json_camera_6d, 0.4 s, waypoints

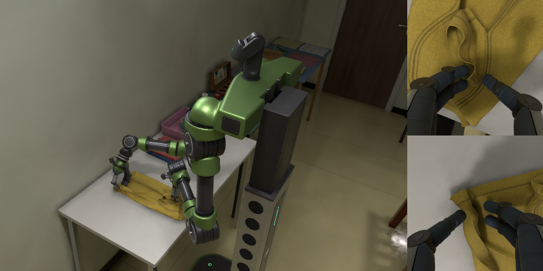R -419 250 1908, -9 85 52, 59 -38 72, 25, tips 0 -21 145, 12 20 146, -12 21 147. L -135 304 1863, -11 86 50, 14 -49 86, 19, tips 0 19 146, 12 -17 147, -12 -17 146. Base. Camera 1328, 8 -83 -55
{"right": {"position": [-0.419, 0.250, 1.908], "rotation": [-0.806, -0.370, 0.463, 0.585, -0.376, 0.719], "gripper": 0.025, "thumb": [0.000, -0.021, 0.145], "index": [0.012, 0.020, 0.146], "middle": [-0.012, 0.021, 0.147]}, "left": {"position": [-0.135, 0.304, 1.863], "rotation": [-0.984, -0.168, 0.063, 0.138, -0.489, 0.861], "gripper": 0.019, "thumb": [0.000, 0.019, 0.146], "index": [0.012, -0.017, 0.147], "middle": [-0.012, -0.017, 0.146]}, "base": [0.000, 0.000, 0.000]}

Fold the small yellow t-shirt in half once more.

{"right": {"position": [-0.385, 0.218, 1.966], "rotation": [-0.805, -0.377, 0.458, 0.592, -0.453, 0.667], "gripper": 0.025, "thumb": [0.000, -0.021, 0.146], "index": [0.012, 0.020, 0.146], "middle": [-0.012, 0.020, 0.146]}, "left": {"position": [-0.116, 0.282, 1.897], "rotation": [-0.989, -0.116, 0.090, 0.141, -0.589, 0.796], "gripper": 0.019, "thumb": [0.000, 0.018, 0.146], "index": [0.012, -0.017, 0.147], "middle": [-0.012, -0.017, 0.146]}, "base": [0.000, 0.000, 0.000]}
